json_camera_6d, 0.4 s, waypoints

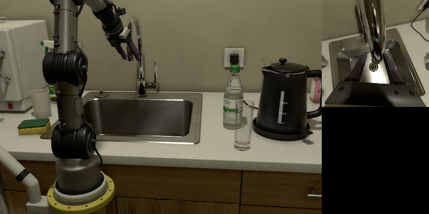R -113 -190 1242, 32 54 78, 88 14 -45, 50. Camera 642, -3 -94 -35
{"arm": {"position": [-0.113, -0.190, 1.242], "rotation": [0.353, -0.831, 0.430, 0.880, 0.138, -0.455], "gripper": 0.050}}

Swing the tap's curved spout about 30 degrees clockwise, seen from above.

{"arm": {"position": [-0.113, -0.190, 1.242], "rotation": [0.354, -0.831, 0.429, 0.880, 0.140, -0.455], "gripper": 0.020}}
